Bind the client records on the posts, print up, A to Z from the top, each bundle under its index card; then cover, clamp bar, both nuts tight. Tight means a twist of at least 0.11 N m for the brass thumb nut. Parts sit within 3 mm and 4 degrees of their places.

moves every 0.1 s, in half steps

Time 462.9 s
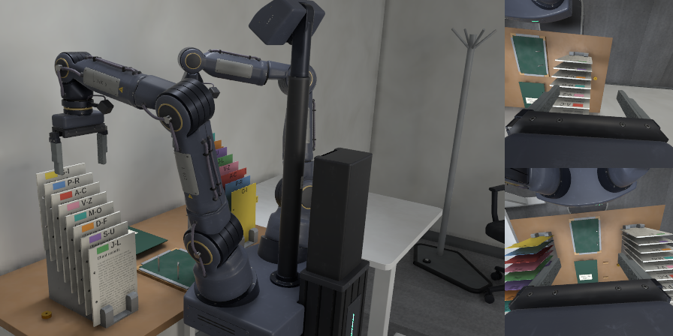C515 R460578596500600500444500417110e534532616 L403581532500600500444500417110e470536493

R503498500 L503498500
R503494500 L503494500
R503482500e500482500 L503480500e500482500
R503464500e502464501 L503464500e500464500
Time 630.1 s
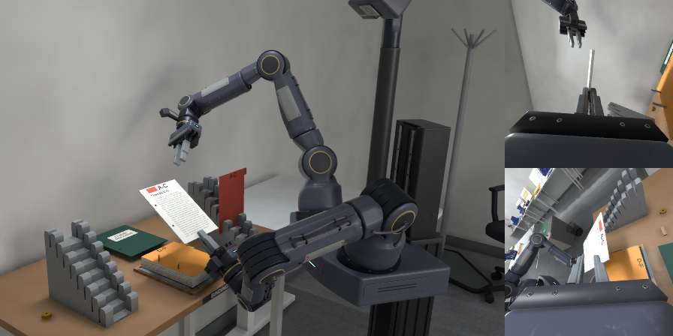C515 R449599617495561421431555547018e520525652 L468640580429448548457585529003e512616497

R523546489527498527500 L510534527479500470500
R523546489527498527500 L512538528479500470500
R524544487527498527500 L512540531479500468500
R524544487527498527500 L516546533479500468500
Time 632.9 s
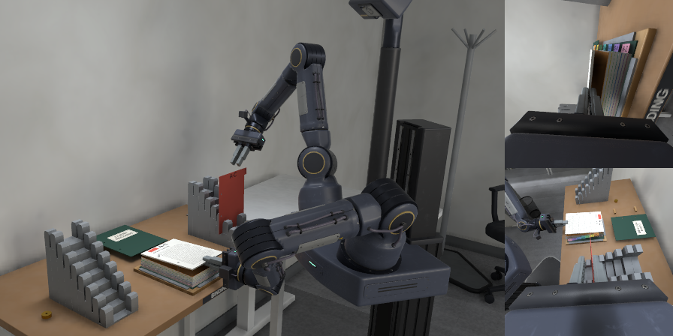C515 R491612672460571441417501556014e545518656 L471667592417506555505600497003e508611502

R548500566 L501500498
R535500544
R518500520
hold
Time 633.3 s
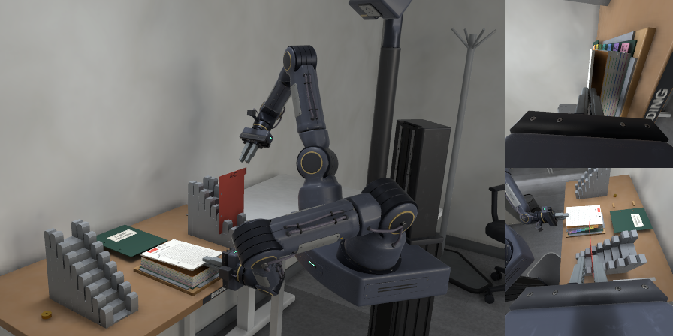C515 R496612681461571441417501556014e540520659 L471667592417506555505600497003e508611502

R503498500
hold
R503500500 L503498500
R503510500 L503502500
R501522498 L503506500
R501534498
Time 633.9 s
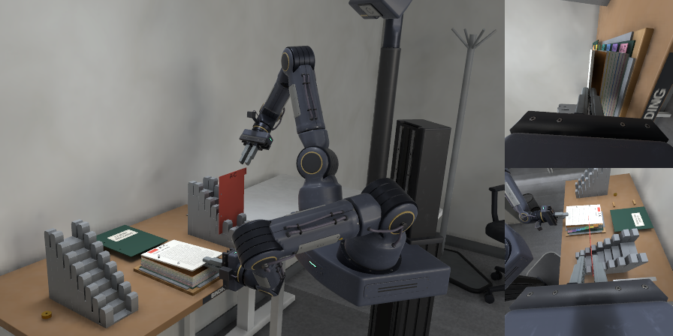C515 R496615681461571441417501556014e537521660 L471668592417506556505600497003e508612503

R501540498
R503534500
R500522500
R503510500
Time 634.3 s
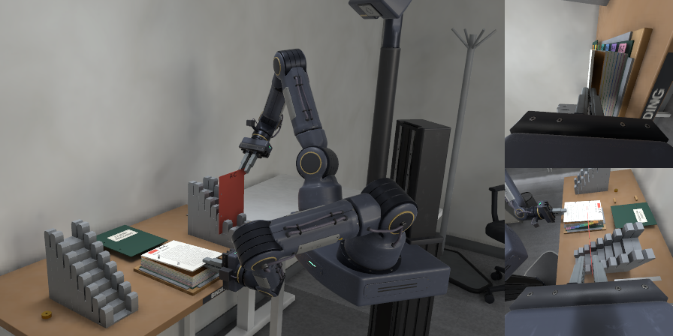C515 R496622681461571441417501556014e532524663 L471668592417506555505600497003e508612503

hold
hold
R501498498500500500486 L501498498502500501515
L501498498502500501506
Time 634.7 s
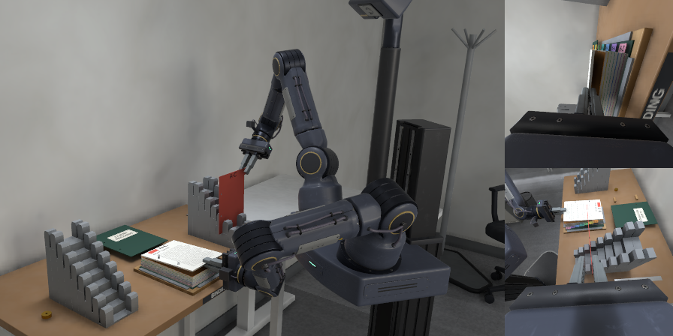C515 R496623681461571441417501556014e531524663 L471668592417506555505600497003e508612503

hold
hold
hold
hold
R503496500 L504498498
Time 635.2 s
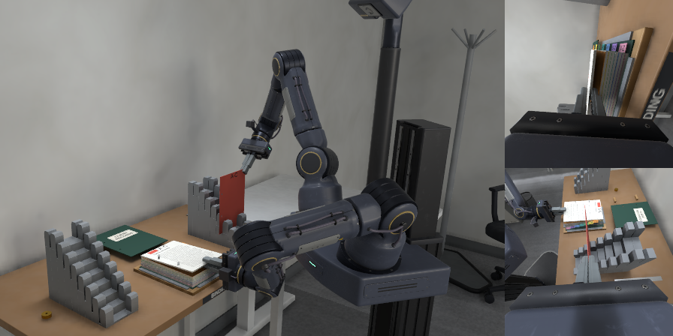C515 R496623681461571441417501556000e531524663 L471668592417505556504600497009e508612503

R503482500 L514498498
R501464496 L524498497
R493452483 L535496496
R481450464 L539492493502500504500
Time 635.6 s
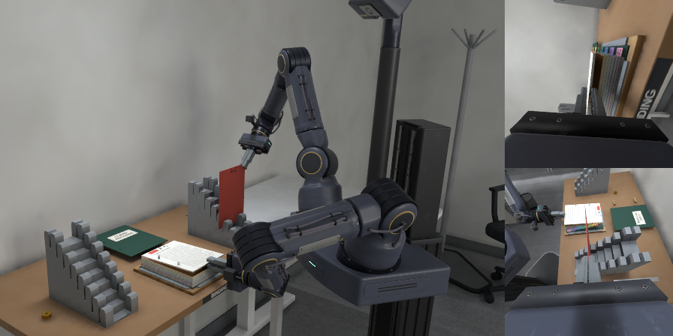C515 R495616680461571441417501556000e537521660 L475668592417505555504600497009e509613502

R464468440 L527476493510500514500
R450488422 L513462492515500523510
R443496415 L504456491517500527500
R442498412 L503456490519500528500
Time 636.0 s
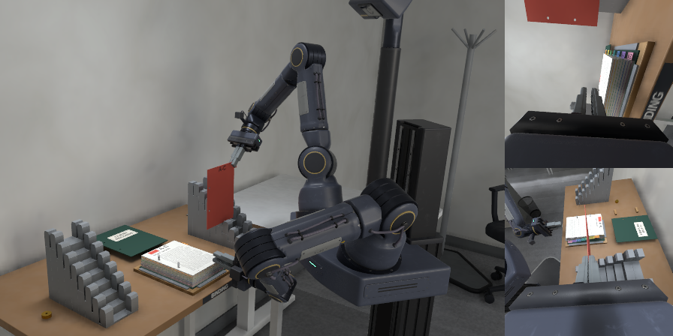C515 R486613667461571441417501556000e546518656 L479662590417491555493600505009e510617501

R445498412 L500456486521500530500
R443498411 L496454482521500530500
R444498413 L492454477521500530500
R444498416 L488456472519500528500
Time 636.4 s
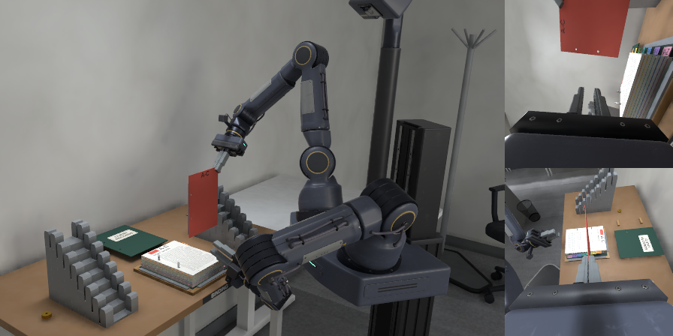C515 R474613648461571441417501556000e547518656 L478653587422466552472594519019e511620500

R442496412498500499500 L483456466521500530500
R444492413495500494500 L478456462521500530500
R450486422489500485500 L479456460519500528500
R456480434482500477500 L479458460517500527500
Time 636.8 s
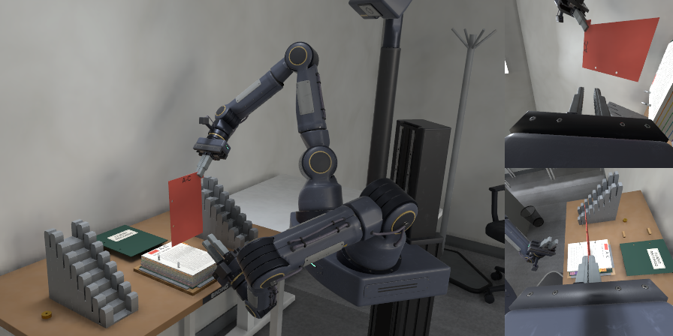C515 R461612629464571439417506556000e539519655 L473643580432443546453582532019e512621499

R466476448480500473500 L483466466515500523500
R475476460479500470500 L489476475510500517500
R480474466479500470500 L497488488506500509500
R482474467478500469500
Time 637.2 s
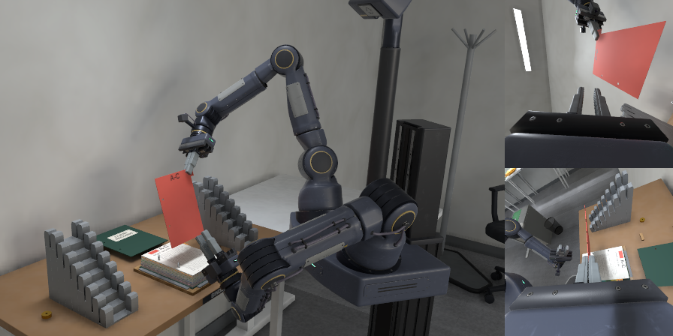C515 R453606618481567428422534553000e528522653 L470637573442429540441570540019e512621498

R480474469479500470500
R481474472479500470500
R482474470478500472500
R482474470478500472500
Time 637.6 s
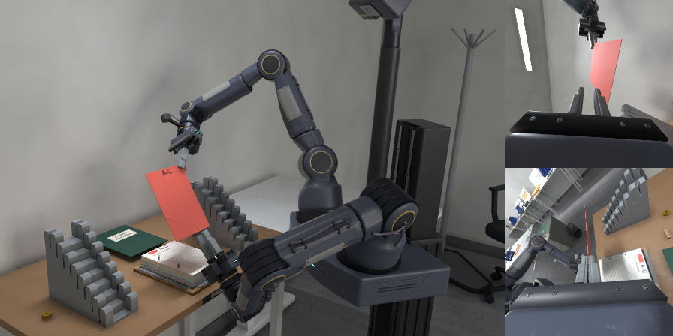C515 R449601611495557418433559545000e518526651 L470637574442429539441570540019e512621498

R485478477483500478500
R490484486489502485500
R497492493494502491500
R501496496
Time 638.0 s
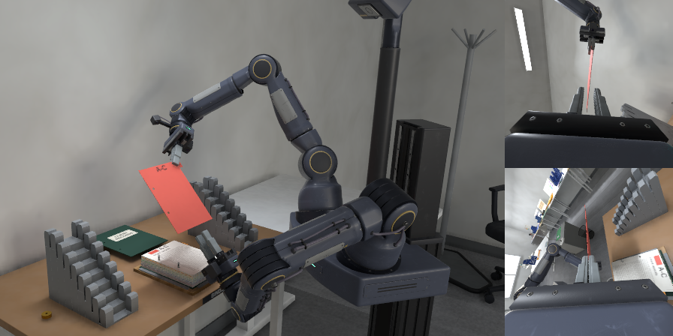C515 R446598608502550413442571540000e512529650 L470637574442429539441570540019e512621498

hold
hold
L496490502
L487480508
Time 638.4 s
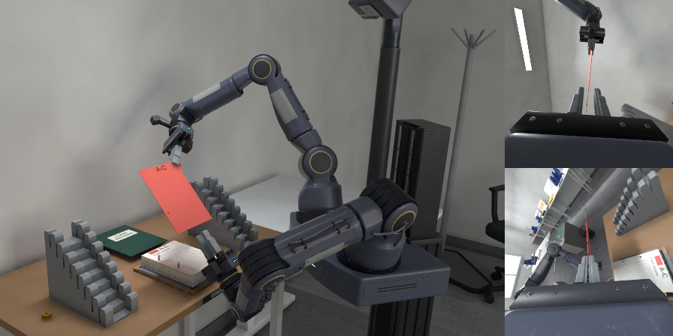C515 R446598608502550413442571540000e512529650 L469637574442429539441570540019e512621499

L481472513
L478470514498500499500
L482474512
L490480507
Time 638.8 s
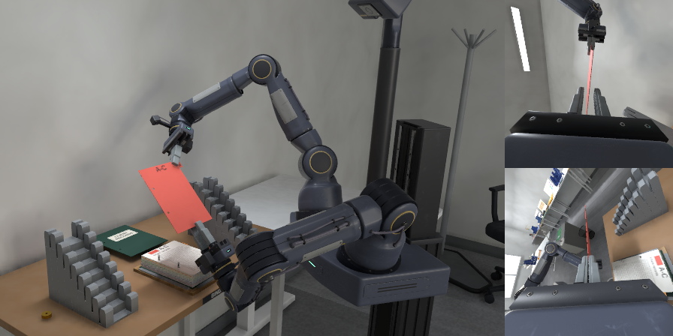C515 R446598608502550413442571540000e512529650 L464631577441429540441571539019e511617499

L498490503
L500496500
hold
L503498500500500500482
L503498500
hold
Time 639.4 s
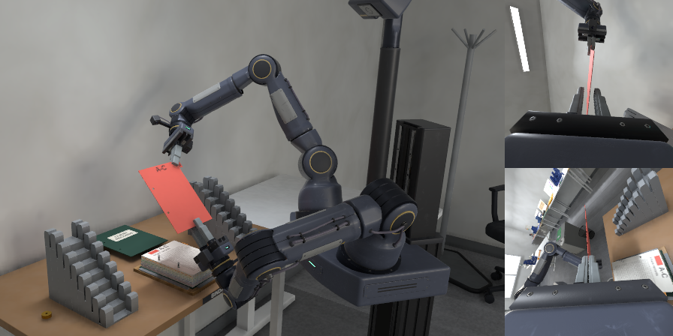C515 R446598608502550413442571540000e512529650 L464630577441430540442571539019e510616500

hold
hold
hold
R503498500500500500514
hold
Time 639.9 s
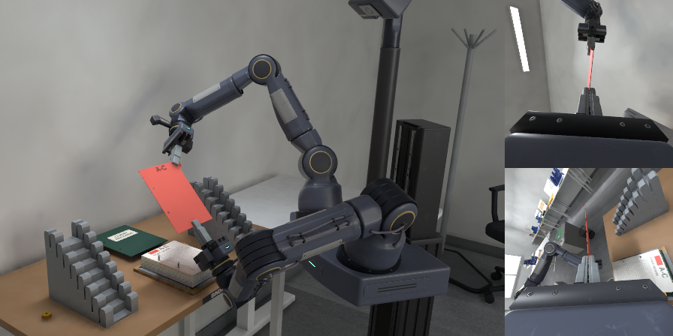C515 R446598608502550413442571540000e512529650 L464630577441430540442571539000e510616500

hold
hold
hold
hold
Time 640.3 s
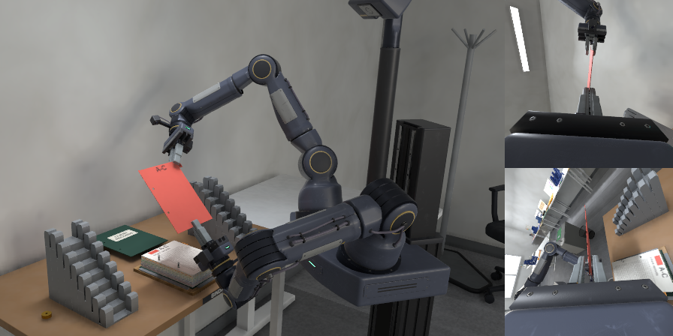C515 R446598608502550413442571540014e512529650 L464630577441430540442571539000e510616500

R504496505 L504502498
R503478537502500501500 L513516495498500496500
R504464567504500505500 L523532495494500491500
R513488551512498514500 L523538506487500481500
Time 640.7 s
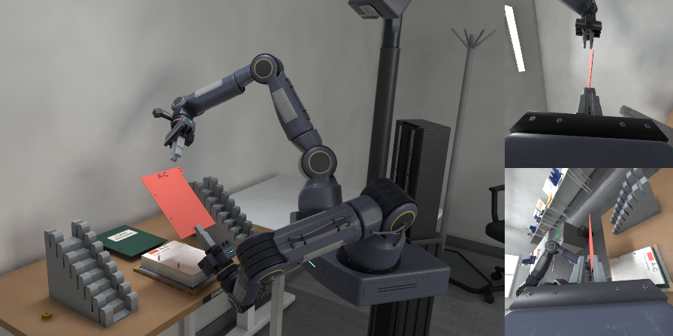C515 R446594615501551414441570541014e514528652 L466633577439432541444574538000e511617498

R522526513523496523500 L514538518481500472500
R525544489527496527500 L508536523479500468500
R524546487527498527500 L510534524478500469500
R523548489526498529500 L510536527478500469500
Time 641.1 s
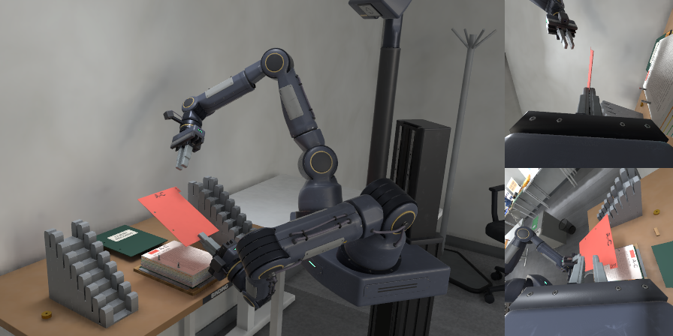C515 R450603616490566426428547551014e522524652 L468643582425458551465591524000e511614496

R523546489526498529500 L511540530479500468500
R523546489527498527500 L512542531479500468500
R523544489527496527500 L516546533478500469500
R523544489529496528500 L520556541478500469500
